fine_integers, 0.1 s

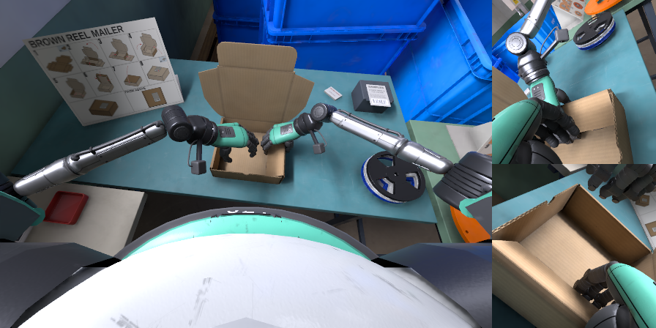R 414 -112 28, 0 1 -100, 4 100 1, 46, tips 15 18 124, 21 80 125, 4 78 126, -13 77 122, -28 80 109. L 335 17 136, 3 -11 -99, -28 95 -12, 53, tips 15 -13 125, 21 -81 126, 4 -82 126, -13 -82 121, -27 -84 109. Base. Head 0 63. Camera 69 0 627, 44 0 -90, 0 -100 0
41392,-11204,2758,-580,-31365,-156,4638,1525,1794,12448,2098,8038,12532,398,7827,12564,-1267,7736,12152,-2764,7999,10898,33530,1736,13640,-4455,30905,-1832,5328,1482,-1286,12462,2081,-8073,12578,351,-8153,12561,-1280,-8169,12140,-2710,-8409,10873,0,0,0,10,11006

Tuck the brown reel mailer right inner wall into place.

41388,-11213,2776,-582,-31359,-179,4341,1508,2046,12427,2101,7871,12527,402,7785,12565,-1270,7704,12138,-2699,7922,10910,33066,-3186,12615,-2236,31214,-1430,5364,1493,-1225,12484,2077,-8092,12579,354,-8160,12557,-1277,-8162,12140,-2710,-8340,10916,-1,0,1,10,11005
